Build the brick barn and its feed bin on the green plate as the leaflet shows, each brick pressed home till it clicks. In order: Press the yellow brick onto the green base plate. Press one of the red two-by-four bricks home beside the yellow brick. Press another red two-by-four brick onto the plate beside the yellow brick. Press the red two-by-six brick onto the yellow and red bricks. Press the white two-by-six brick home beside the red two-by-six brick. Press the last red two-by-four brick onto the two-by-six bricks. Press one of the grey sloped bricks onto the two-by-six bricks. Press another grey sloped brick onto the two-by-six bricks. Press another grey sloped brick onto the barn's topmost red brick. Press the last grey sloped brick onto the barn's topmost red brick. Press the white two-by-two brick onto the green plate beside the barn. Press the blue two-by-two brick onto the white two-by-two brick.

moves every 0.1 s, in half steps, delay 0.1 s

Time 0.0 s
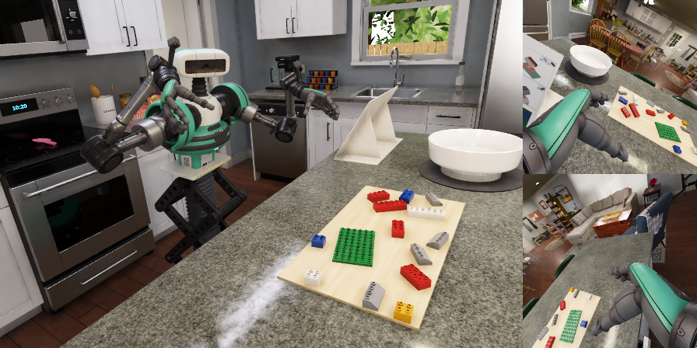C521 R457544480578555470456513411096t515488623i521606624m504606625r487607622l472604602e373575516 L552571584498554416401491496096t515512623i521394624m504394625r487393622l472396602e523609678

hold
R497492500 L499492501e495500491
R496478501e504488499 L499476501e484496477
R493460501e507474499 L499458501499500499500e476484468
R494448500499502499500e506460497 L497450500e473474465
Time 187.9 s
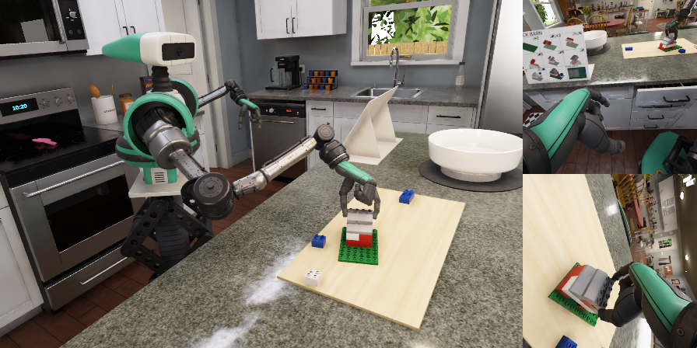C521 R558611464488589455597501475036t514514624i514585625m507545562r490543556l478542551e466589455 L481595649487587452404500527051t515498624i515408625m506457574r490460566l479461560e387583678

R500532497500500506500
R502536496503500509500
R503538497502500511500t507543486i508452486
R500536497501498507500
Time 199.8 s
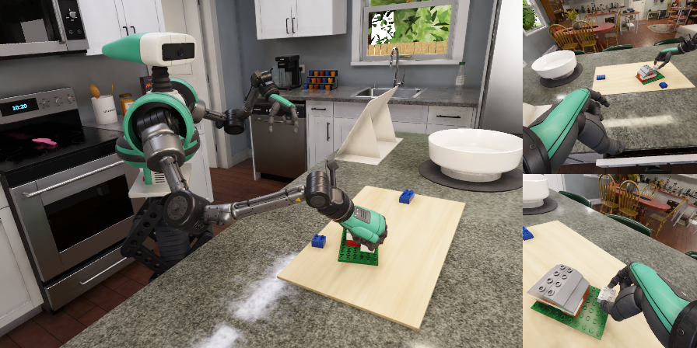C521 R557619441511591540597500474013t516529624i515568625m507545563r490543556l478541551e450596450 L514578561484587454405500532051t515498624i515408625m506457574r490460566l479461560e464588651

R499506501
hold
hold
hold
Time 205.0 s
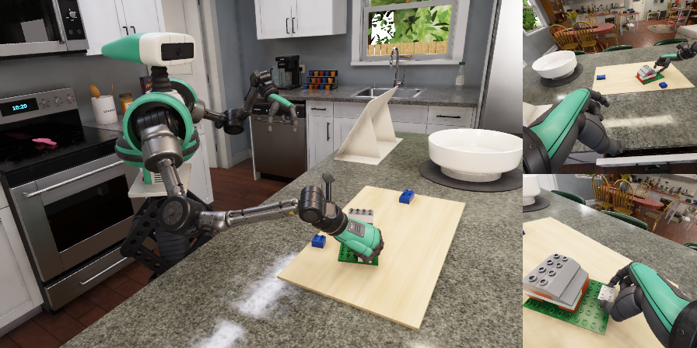C521 R556626441515590541595499468013t516529624i516568625m507545563r490543556l478541551e446600451 L514578562484587454405500532051t515498624i515408625m506457574r490460566l479461560e464588651

R501506501
R500502500
R500500500
hold
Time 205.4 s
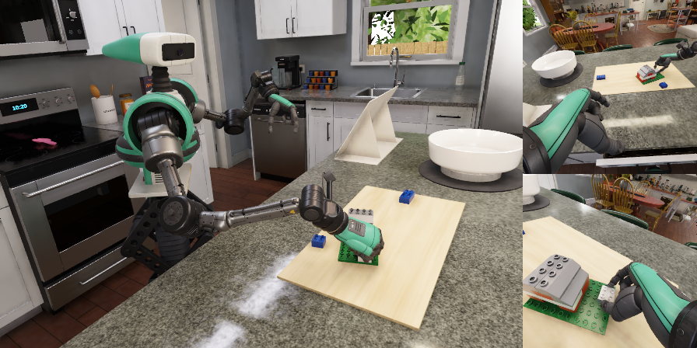C521 R556626441514590541595500468013t515529624i516569625m507545563r490543556l478541551e446600451 L514578562484587454405500532051t515498624i515408625m506457574r490460566l479461560e464588651

hold
Rt503522493i503477493
R501500499t501500500i500499500
Rt500499500i500501500
R500500500t500499500i500502500
Rt500499500i500502500
Rt500499500i500502500
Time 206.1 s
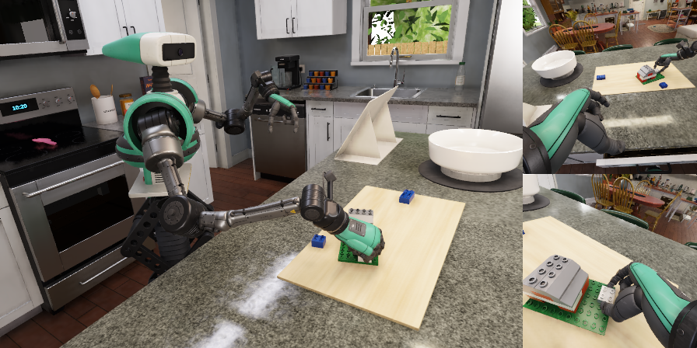C521 R556626441514590541595500468016t515526624i516570625m507545563r490543556l478541551e446600451 L514578562484587454405500532051t515498624i515408625m506457574r490460566l479461560e464588651

Rt500490500i500507500m500499504r500498504l500500502
Rm500499506l500499503
Rt501494500i500504500m500500506r500498507l501498506
Ri500499500m499500506
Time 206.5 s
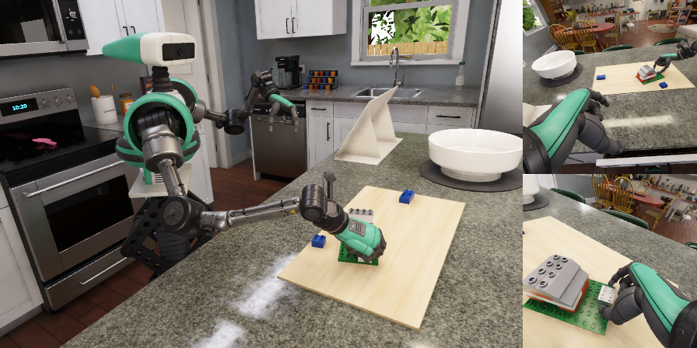C521 R556626441514590541595500468028t514518624i516577625m507544567r490541559l478541554e446600451 L514578562484587454405500532051t515498624i515408625m506457574r490460566l479461560e464588651

Rm499499505r500500503l500500503
Rm500499504r500500502l500500502
Rr500500502l500500502
Rm500500501
Rm500500501r500500502
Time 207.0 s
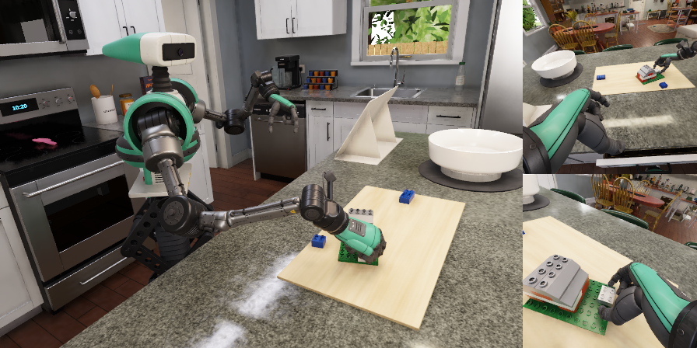C521 R556626441514590541595500468027t515518624i516576625m506543573r490541564l479539559e446600451 L514578562484587454405500532051t515498624i515408625m506457574r490460566l479461560e464588651

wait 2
Re493492490
Re489480480
Re487472474
hold
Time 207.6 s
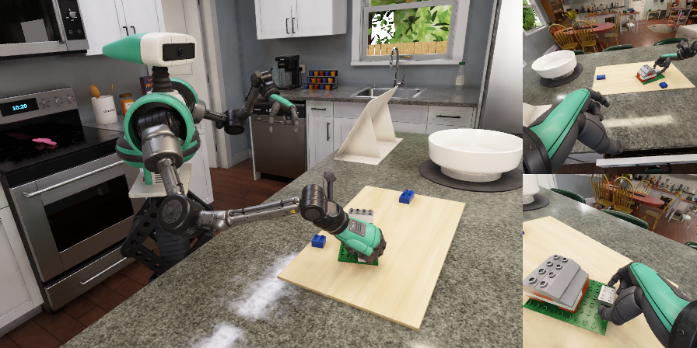C521 R556626441514590541595500468027t515518624i516576625m506543574r490541566l479540559e445598449 L514578562484587454405500532051t515498624i515408625m506457574r490460566l479461560e464588651

hold
hold
R500478500t500498500i500502500
R500456500
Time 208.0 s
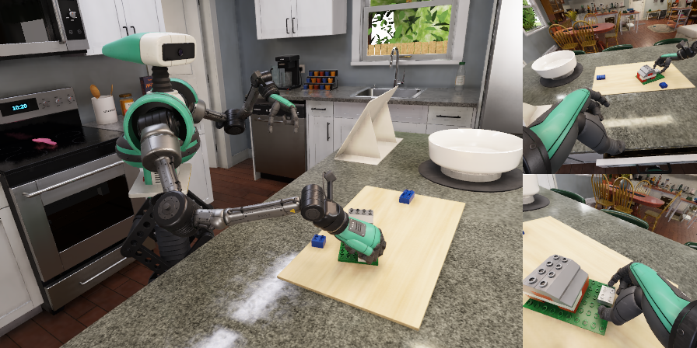C521 R556626441514590541595500468027t515518624i516576625m506543574r490541566l479540559e444596447 L514578562484587454405500532051t515498624i515408625m506457574r490460566l479461560e464588651

R500436500
R499430501
R498424504
R491426508
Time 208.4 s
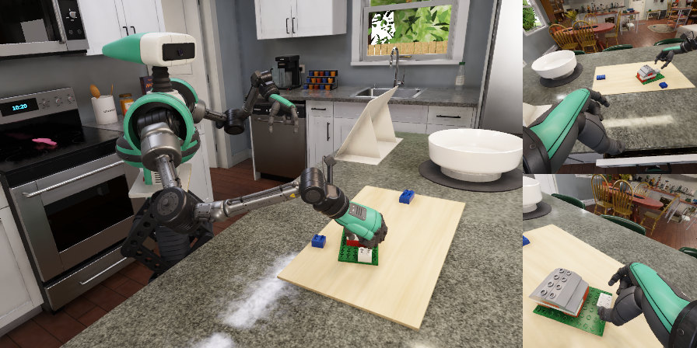C521 R556614441514590541595500468029t515516624i516578625m506543574r490541566l479540559e445592445 L514578562484587454405500532051t515498624i515408625m506457574r490460566l479461560e464588651

R466440528499502501500
R440460550497504500500
R423482564497506500500
R417498566499506501500
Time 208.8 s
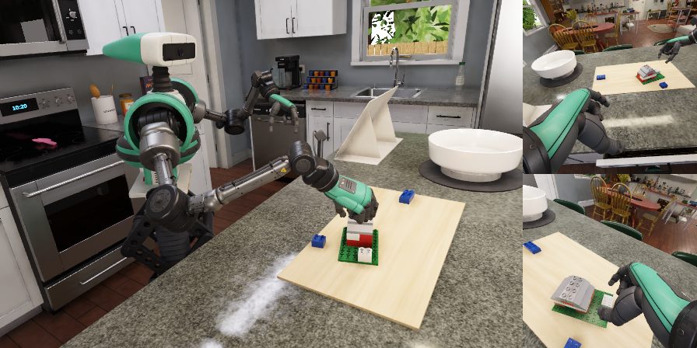C521 R549602447515591540594500466029t515516624i516578625m506543574r490541566l479540559e441590442 L515578562484587454405500532051t515498624i515408625m506457574r490460566l479461560e464588651

R424514559500506503500
R436528549500504503500
R458544531500502503500
R481554515
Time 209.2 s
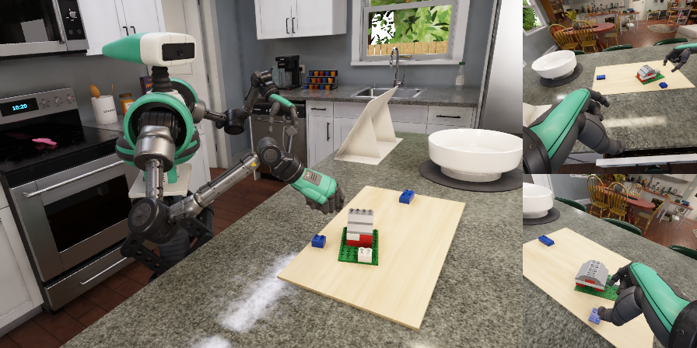C521 R533603459517591538592499461029t515516624i516578625m506543574r490541566l479540559e428600446 L514578562484587454405500532051t515498624i515408625m506457574r490460566l479461560e464588651

R496558504e475514512
R500554500500500500500
R499542499
R499530501
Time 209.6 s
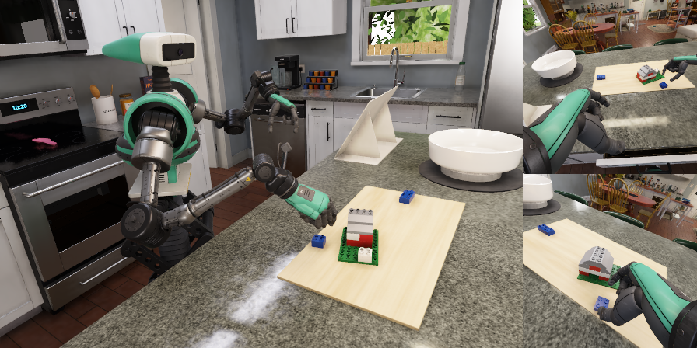C521 R531615460516591537592500461029t515516624i516578625m506543574r490541566l479540559e422604449 L514578561484587454405500532051t515498624i515408625m506457574r490460566l479461560e464588651

R500514500
hold
hold
hold
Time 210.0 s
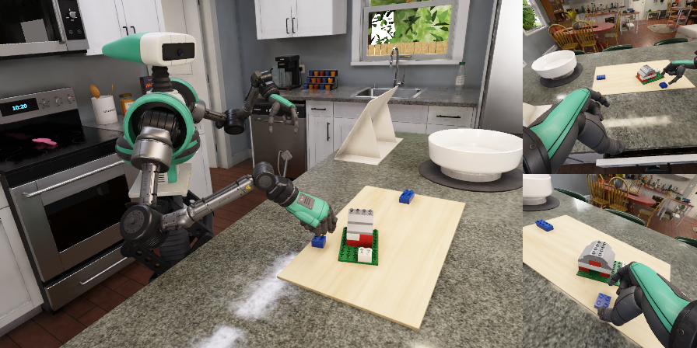C521 R531619460516591538592500461029t515516624i516578625m506543574r490541566l479540559e421605450 L514578562484587454405500532051t515498624i515408625m506457574r490460566l479461560e464588651

hold
R499512501
R498526504
R498534504
R500532503
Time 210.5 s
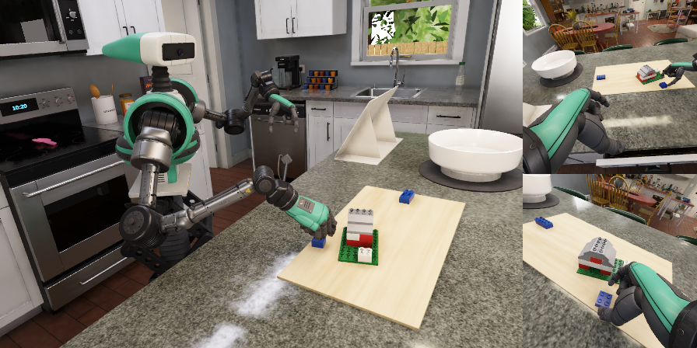C521 R530621461516591537592500461029t515516624i516578625m506543574r490541566l479540559e420606451 L514578562484587454405500532051t515498624i515408625m506457574r490460566l479461560e464588651

R500526500
R500518500
R500510500
hold
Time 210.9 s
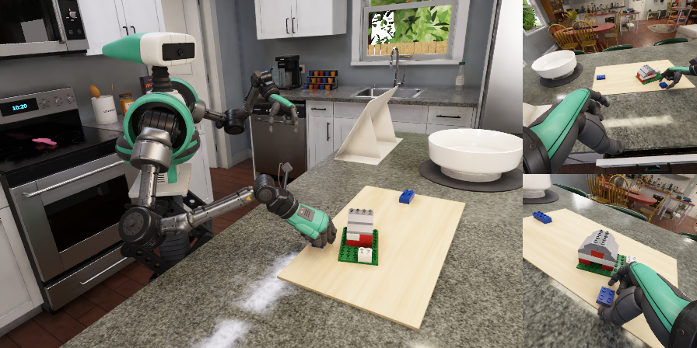C521 R530627461516591538592500461029t515516624i516578625m506543574r490541566l479540559e419607453 L514578562484587454405500532051t515498624i515408625m506457574r490460566l479461560e464588651

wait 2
Rt500505500i500496500
hold
Rt500505500i500496500
Rt500504500i500496500
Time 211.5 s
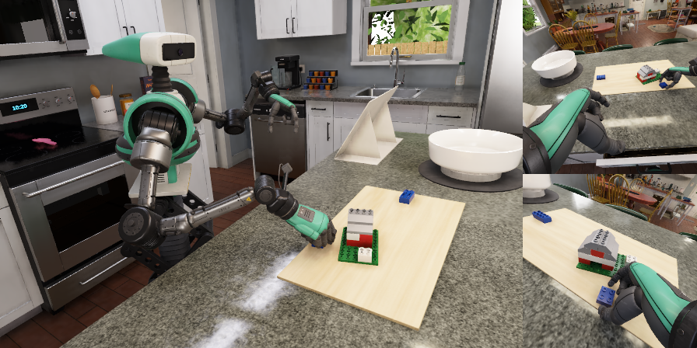C521 R530627461516591538592500461025t515519624i516575625m506543574r490541566l479540559e419607453 L514578562484587454405500532051t515498624i515408625m506457574r490460566l479461560e464588651

Rt500503500
Rt500503500i500496500
Rt499503500i499496500
Rt499503500
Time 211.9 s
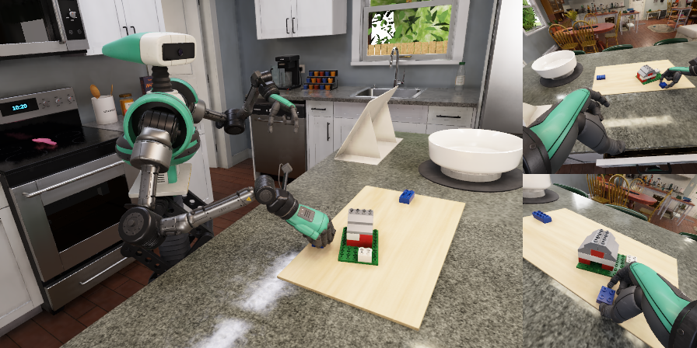C521 R530627461516591538592500461019t515523624i516571625m506543574r490541566l479540559e419607453 L514578562484587454405500532051t515498624i515408625m506457574r490460566l479461560e464588651

Rt500504500i500496500
Rt501506499i501493499
Rt502523493i503477493m500500497r500500498l500500498
Rt504537484i506464483r500500497
Rt505541481i507461480m500500497l501500497
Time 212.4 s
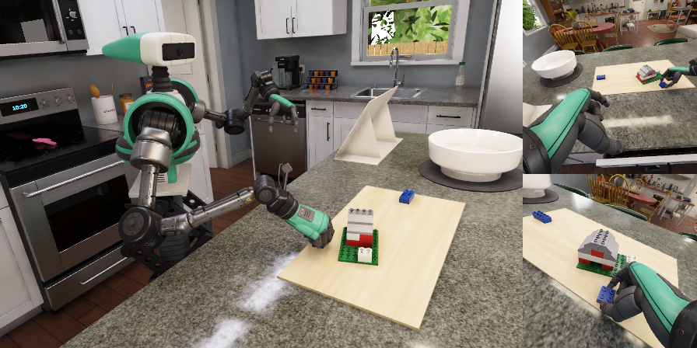C521 R530627461516591538592500461014t515526624i515567625m507543573r490541565l478540558e419607453 L514578562484587454405500532051t515498624i515408625m506457574r490460566l479461560e464588651

Rt505542480i508459478m500500497r500500497
R499488501i507459479m500500497r500500497l501501498
R499470501m500500497l500500498
R500448500i507459478m500500497r500500497l500500498
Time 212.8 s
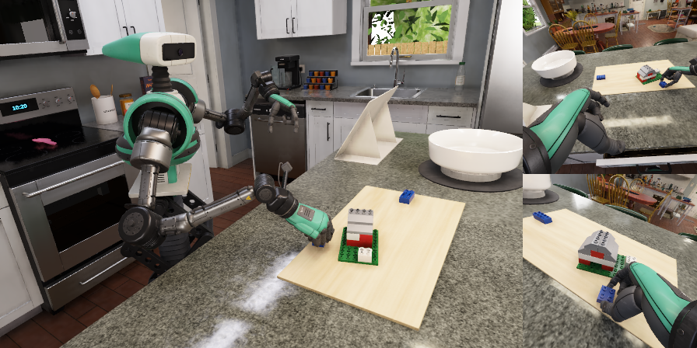C521 R530626461516591537592500461012t515528624i516567625m507543569r490541561l479540555e419607453 L514578562484587454405500532051t515498624i515408625m506457574r490460566l479461560e464588651

R500432500
R504424499m500500497r500501497l500501498
R509422495
R526428481500496500500
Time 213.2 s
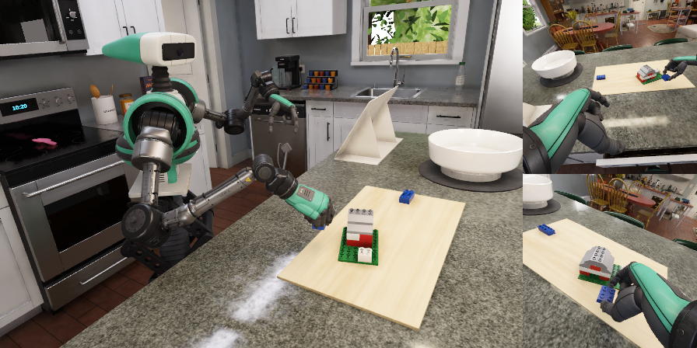C521 R531612461516591537592500460013t515528624i516567625m507544566r490541558l479540553e423604449 L514578562484587454405500532051t515498624i515408625m506457574r490460566l479461560e464588651

R551442461500492500500m500501498r499501498l500501498
R573460443500488500500
R583478434500488500500
R579496435500490500500
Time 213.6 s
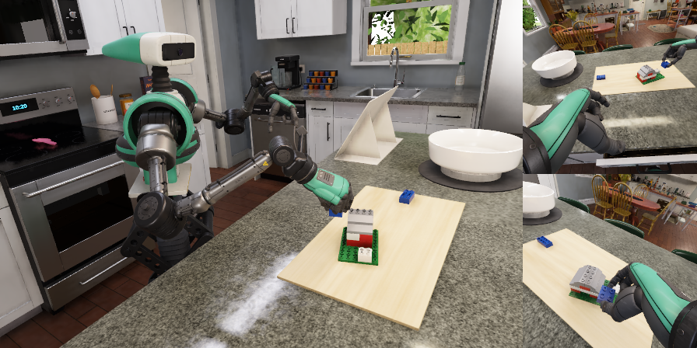C521 R543601452513591538594501467013t515528624i516567625m507544563r490542556l478542551e434594443 L514578562484587454405500532051t515498624i515408625m506457574r490460566l479461560e464588651

R569510439499492499500
R548526455500494497500
R525544477
R510558493
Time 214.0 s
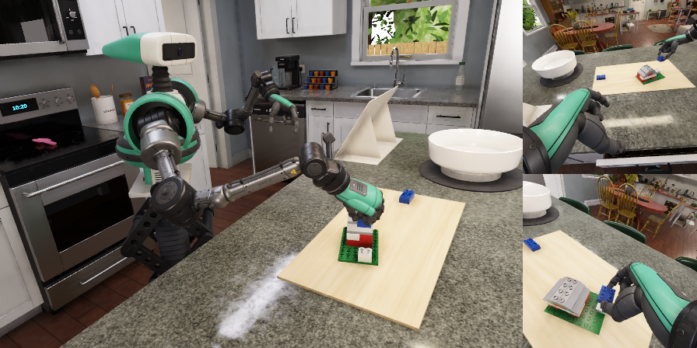C521 R555604441510591540596501473013t515528624i516567625m507544563r490542556l478542551e447585441 L514578562484587454405500532051t515498624i515408625m506457574r490460566l479461560e464588651

R503560500
R500550500
R500536500
R500522500
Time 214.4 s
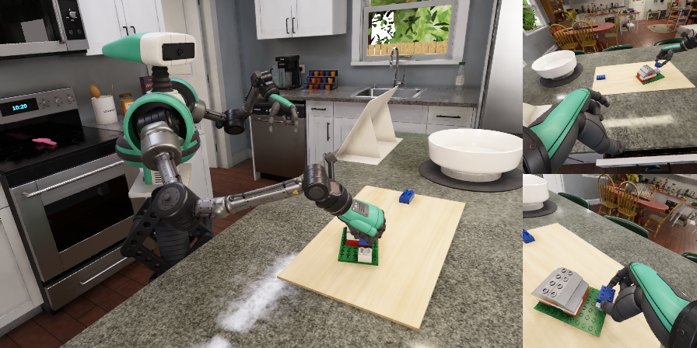C521 R556616441511591539596500473013t515528624i516567625m507544563r490542556l478542551e446589444 L514578562484587454405500532051t515498624i515408625m506457574r490460566l479461560e464588651

hold
hold
hold
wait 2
R497504500499502499500
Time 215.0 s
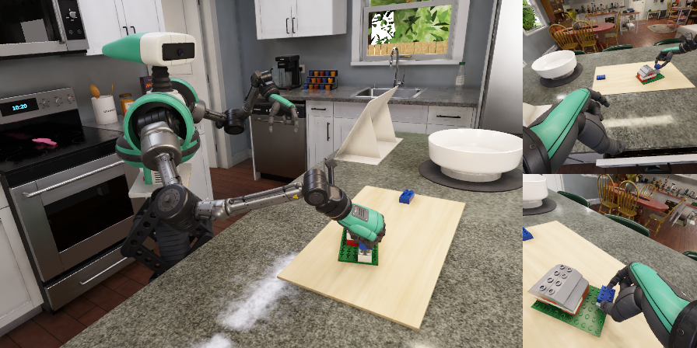C521 R556618441511591539596500473013t515528624i516567625m507544563r490542556l478542551e446591444 L514578562484587454405500532051t515498624i515408625m506457574r490460566l479461560e464588651

R497508500499504499500
R497512500
R499510501501502499500
R500508500
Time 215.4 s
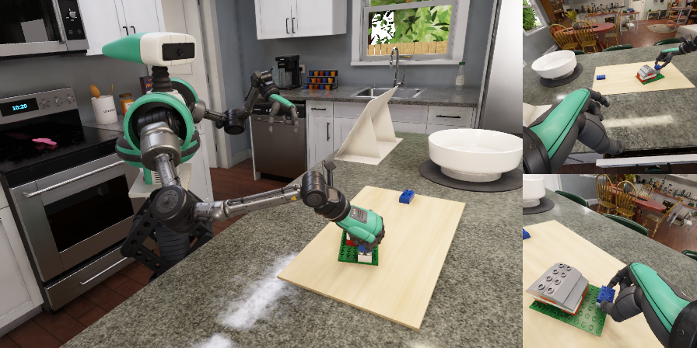C521 R556619441512591539596499471013t515528624i516567625m507544563r490542556l478542551e445591444 L514578562484587454405500532051t515498624i515408625m506457574r490460566l479461560e464588651

R500506500
R500506500
hold
hold
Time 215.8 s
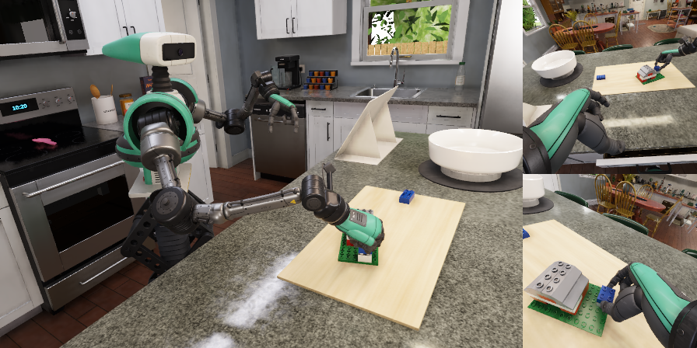C521 R556621441513591539596499471013t515528624i516567625m507544563r490542556l478542551e444592445 L514578562484587454405500532051t515498624i515408625m506457574r490460566l479461560e464588651

R500502500
hold
Rt506540480m500501499r500501500
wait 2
R500508500
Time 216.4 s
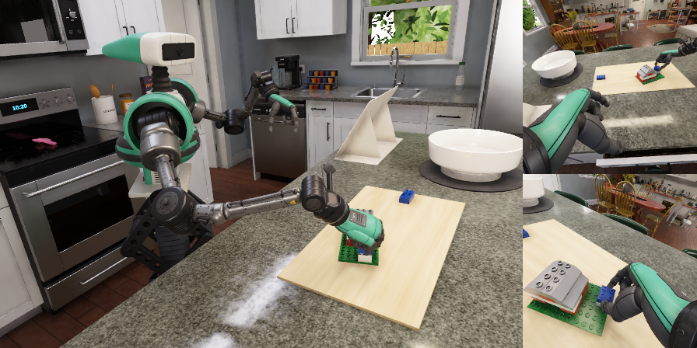C521 R556621441513591539596499471013t515528624i516567625m507545562r490543556l478542551e444592445 L514578562484587454405500532051t515498624i515408625m506457574r490460566l479461560e464588651

R500514500
R501520501
R501524501501500504500
R503526503
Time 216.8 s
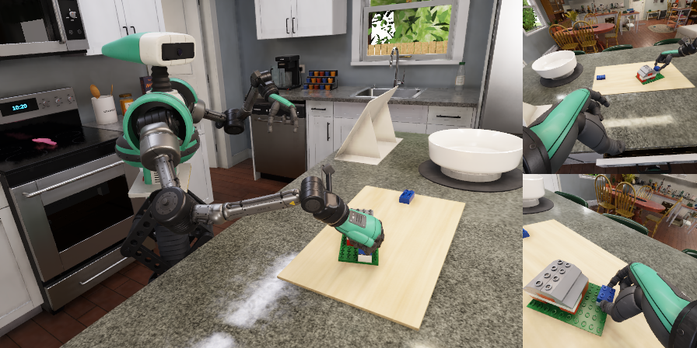C521 R556622441514591539596498471013t516528623i516568625m507545562r490543556l478542551e444593445 L514578562484587454405500532051t515498624i515408625m506457574r490460566l479461560e464588651

R503526503501500507500
R501526504500500506500
R501526504499500501500
R500526503499500496500
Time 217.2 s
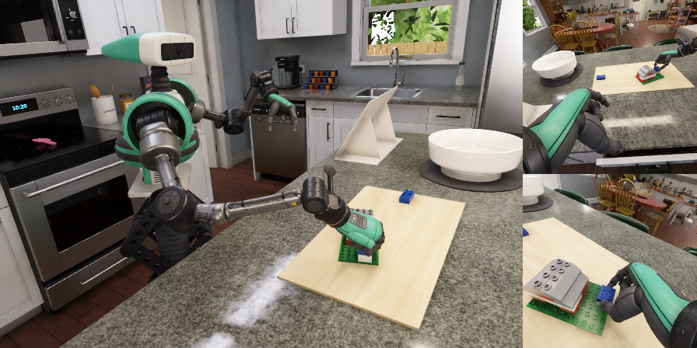C521 R556622441512591539596500471013t516528623i516567625m507545562r490543556l478542551e446593445 L514578562484587454405500532051t515498624i515408625m506457574r490460566l479461560e464588651

R499526499499500496500
R500526500499500499500
hold
R504524502501500507500
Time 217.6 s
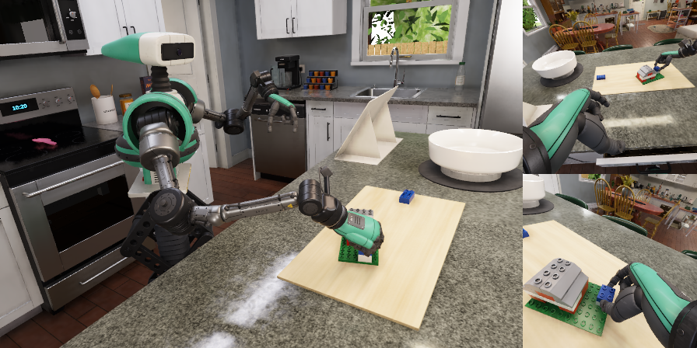C521 R556622441516591538595495471013t517529623i516568625m507545562r490543556l478542551e443594445 L514578562484587454405500532051t515498624i515408625m506457574r490460566l479461560e464588651

R504524502503500509500
R503516503
R501508501500500503500
R501504501
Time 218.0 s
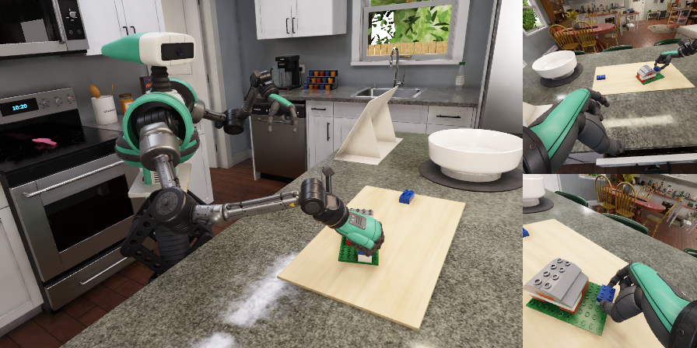C521 R556622441514591539596498471013t516529623i516568625m507545562r490543556l478542551e445593445 L514578562484587454405500532051t515498624i515408625m506457574r490460566l479461560e464588651

R501500501
R501498501
hold
hold
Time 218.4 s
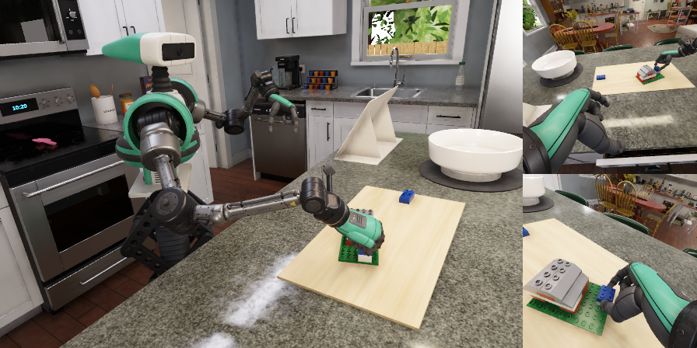C521 R556622441513591539596499471013t516529623i516568625m507545562r490543556l478542551e444593445 L514578562484587454405500532051t515498624i515408625m506457574r490460566l479461560e464588651

hold
Rt502522493i503477493
Rt501500500i500499500
Rt500499500i500501500
Rt500499500i500501500
Rt500499500i500501500
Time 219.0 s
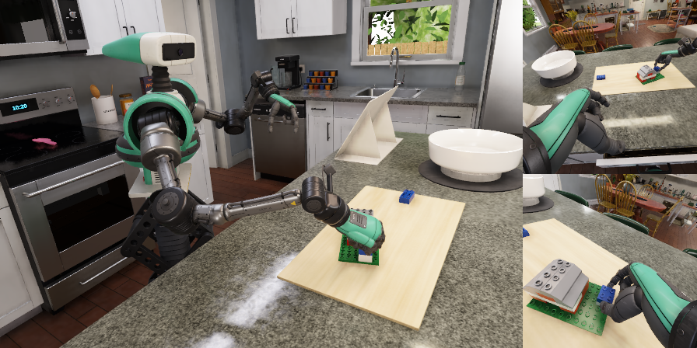C521 R556622441513591539596499471017t515526624i516570625m507545562r490543556l478542551e445593445 L514578562484587454405500532051t515498624i515408625m506457574r490460566l479461560e464588651

Rt500498500i500502500
Rt500491500i500508500m500499504r500499502l500499503
Ri500508500m500499506r500498506
Rt500494500i500504500r500499505l501498506
Ri500499500m500500506r500499503
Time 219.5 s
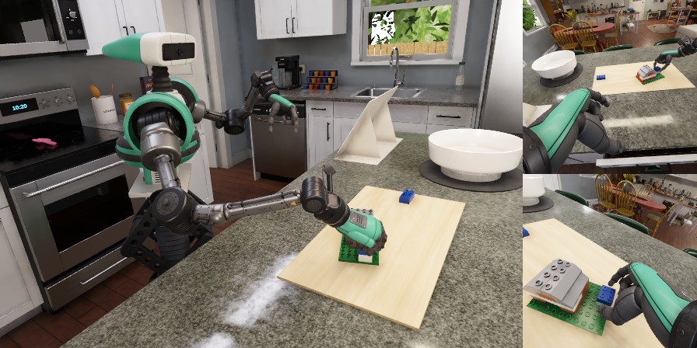C521 R556622441513591539596499471028t515518624i515578625m507544567r490541560l478541554e445593445 L514578562484587454405500532051t515498624i515408625m506457574r490460566l479461560e464588651

Rt500500501m500500505r500500502l500500503
Rm500499505r500500502l500500502
Rr500500502l500500502
Rr500500502
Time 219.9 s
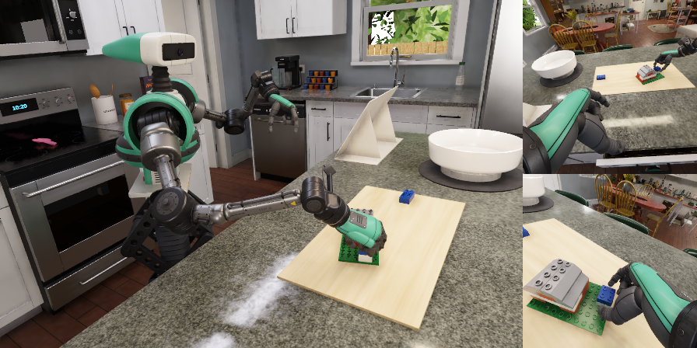C521 R556622441513591539596499471028t515517624i515576625m507544572r490541563l478540558e445593445 L514578562484587454405500532051t515498624i515408625m506457574r490460566l479461560e464588651

Rr500500502
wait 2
R500480500r500499501
R500458500
R500438500
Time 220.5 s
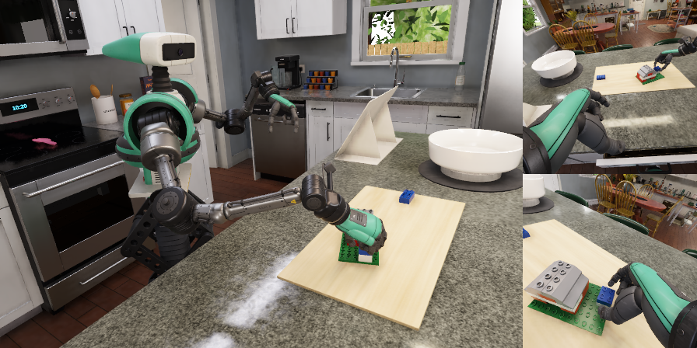C521 R556619441513591539596499471027t515518625i515576625m507543574r490540566l478539559e445592445 L514578562484587454405500532051t515498624i515408625m506457574r490460566l479461560e464588651

R497430503e502470485
R487426509
R470428517
R445438529
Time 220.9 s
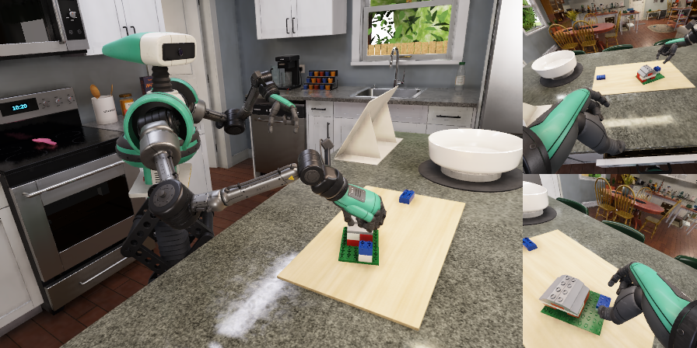C521 R554605442513591539596499471027t515518625i515576625m507543574r490540566l478540559e445587442 L514578562484587454405500532051t515498624i515408625m506457574r490460566l479461560e464588651

R426448541500498500500
R415460546
R412468543
R415478541
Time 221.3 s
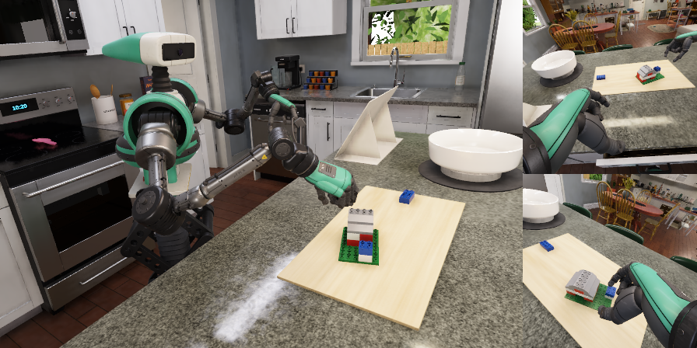C521 R538594450514591538596498470027t515518625i515576625m507543574r490540566l478540559e435590441 L514578562484587454405500532051t515498624i515408625m506457574r490460566l479461560e464588651

R421486538
R432492533
R444496528
R460500518
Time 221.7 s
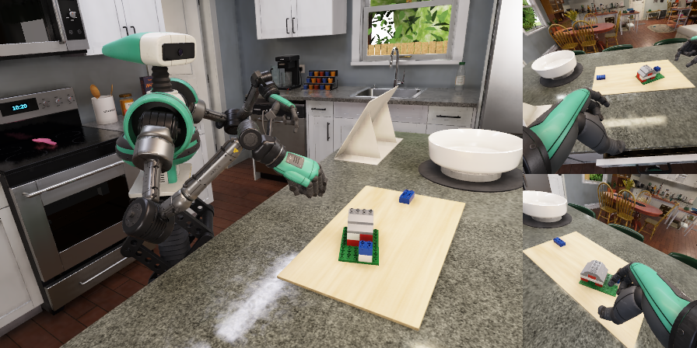C521 R522591457514591538595498470027t515518625i515576625m507543574r490540566l478540559e426598445 L514578562484587454405500532051t515498624i515408625m506457574r490460566l479461560e464588651

R474502513
R487500507
hold
hold
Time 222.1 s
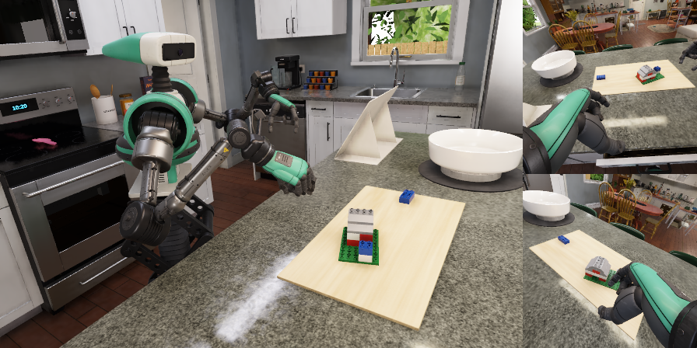C521 R517591460514591539596498470027t515518625i515576625m507543574r490540566l478540559e423601447 L514578562484587454405500532051t515498624i515408625m506457574r490460566l479461560e464588651

hold
hold
hold
hold
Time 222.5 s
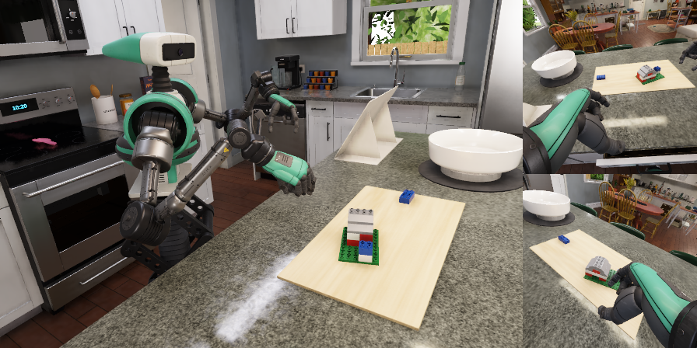C521 R517591459513591539596499471027t515518625i515576625m507543574r490540566l478540559e423601447 L514578562484587454405500532051t515498624i515408625m506457574r490460566l479461560e464588651

hold
hold
hold
hold
